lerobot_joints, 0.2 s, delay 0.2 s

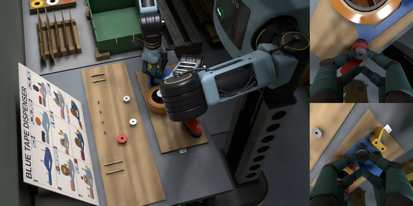R joints 71 52 -105 129 -115 73 39, 300 -136 91, -6 6 -100, -73 -68 0, 18, tips 19 -15 131, 19 19 131, -19 6 128, -19 -4 128. L joints 90 12 -129 126 -110 60 -19, 223 55 66, -6 6 -100, -74 -68 0, 18, tips 19 16 131, 19 -18 131, -19 -6 128, -19 5 128. Torso joints 831. Base. Camera 525 728 1063, -15 -59 -79, -97 26 -1
{"right_j1.pos": 71.1, "right_j2.pos": 51.5, "right_j3.pos": -104.7, "right_j4.pos": 129.1, "right_j5.pos": -114.9, "right_j6.pos": 72.6, "right_j7.pos": 39.1, "right_grip.pos": 16, "right_thumb_x.pos": 18.8, "right_thumb_y.pos": -15.3, "right_thumb_z.pos": 130.8, "right_index_x.pos": 18.6, "right_index_y.pos": 18.8, "right_index_z.pos": 131.5, "right_middle_x.pos": -18.6, "right_middle_y.pos": 6.4, "right_middle_z.pos": 127.8, "right_ring_x.pos": -18.6, "right_ring_y.pos": -4.4, "right_ring_z.pos": 127.6, "left_j1.pos": 90.3, "left_j2.pos": 12.5, "left_j3.pos": -129.4, "left_j4.pos": 126.2, "left_j5.pos": -110.4, "left_j6.pos": 60.4, "left_j7.pos": -19.2, "left_grip.pos": 16, "left_thumb_x.pos": 18.9, "left_thumb_y.pos": 15.9, "left_thumb_z.pos": 130.8, "left_index_x.pos": 18.6, "left_index_y.pos": -18.2, "left_index_z.pos": 131.3, "left_middle_x.pos": -18.6, "left_middle_y.pos": -6.2, "left_middle_z.pos": 127.7, "left_ring_x.pos": -18.6, "left_ring_y.pos": 4.8, "left_ring_z.pos": 127.5, "t1.pos": 831.4, "forward.pos": 0.0, "left.pos": 0.0, "turn_left.pos": 0.0}

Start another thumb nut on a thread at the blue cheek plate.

{"right_j1.pos": 64.5, "right_j2.pos": 52.7, "right_j3.pos": -97.9, "right_j4.pos": 128.7, "right_j5.pos": -121.0, "right_j6.pos": 73.5, "right_j7.pos": 99.1, "right_grip.pos": 3, "right_thumb_x.pos": 18.9, "right_thumb_y.pos": 1.7, "right_thumb_z.pos": 123.6, "right_index_x.pos": 18.6, "right_index_y.pos": -9.4, "right_index_z.pos": 118.6, "right_middle_x.pos": -18.6, "right_middle_y.pos": -7.1, "right_middle_z.pos": 120.1, "right_ring_x.pos": -18.6, "right_ring_y.pos": 9.0, "right_ring_z.pos": 119.8, "left_j1.pos": 99.2, "left_j2.pos": 4.6, "left_j3.pos": -135.8, "left_j4.pos": 126.1, "left_j5.pos": -110.4, "left_j6.pos": 53.2, "left_j7.pos": -73.8, "left_grip.pos": 3, "left_thumb_x.pos": 18.8, "left_thumb_y.pos": -0.2, "left_thumb_z.pos": 124.4, "left_index_x.pos": 17.6, "left_index_y.pos": 9.0, "left_index_z.pos": 118.4, "left_middle_x.pos": -18.6, "left_middle_y.pos": 7.5, "left_middle_z.pos": 119.7, "left_ring_x.pos": -18.6, "left_ring_y.pos": -7.8, "left_ring_z.pos": 120.8, "t1.pos": 830.9, "forward.pos": -0.1, "left.pos": 0.1, "turn_left.pos": 0.0}
